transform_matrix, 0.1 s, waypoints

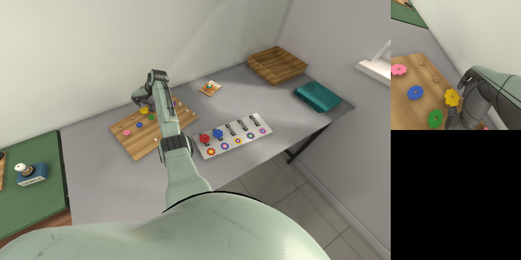R 582 547 40, -1 -1 -100, 11 99 -1, 33, tips 21 20 132, 21 92 134, 8 53 89, -13 48 79. Base. Head 24 54. Camera 97 30 740, 54 24 -81, 41 -91 0
matrix: -0.993 0.115 -0.005 0.582 0.115 0.993 -0.005 0.547 0.005 -0.006 -1.000 0.040; gripper: 0.033; thumb: 0.021 0.020 0.132; index: 0.021 0.092 0.134; middle: 0.008 0.053 0.089; ring: -0.013 0.048 0.079
base: 0.000 0.000 0.000
head: 0.420 0.944

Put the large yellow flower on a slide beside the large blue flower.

matrix: -0.993 0.117 -0.002 0.583 0.117 0.993 0.001 0.551 0.002 0.001 -1.000 0.038; index: 0.021 0.091 0.134; middle: 0.008 0.053 0.090; ring: -0.013 0.048 0.080
head: 0.410 0.942
